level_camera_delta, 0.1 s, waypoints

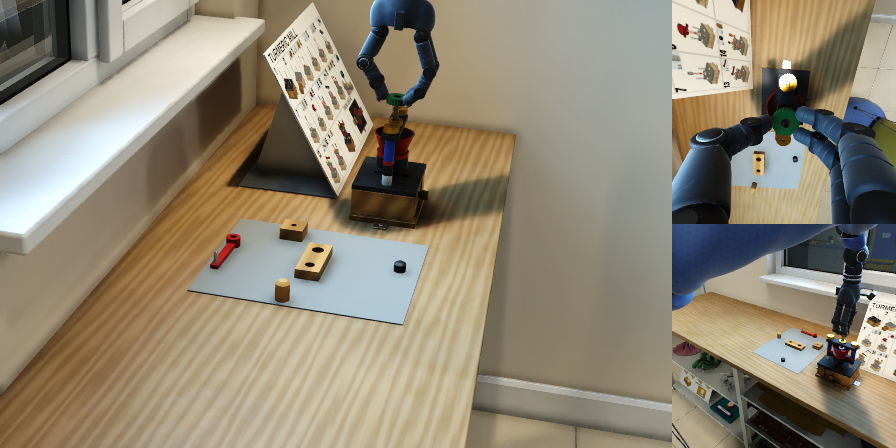R 140 587 1827, 0 100 0, 98 0 -20, 27, tips 0 -25 176, 15 25 178, -15 24 177. Base. Camera 814, 2 42 91, 100 -6 0

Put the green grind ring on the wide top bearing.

R500510499500501500486t500509497i500492498m500493498 B500500500
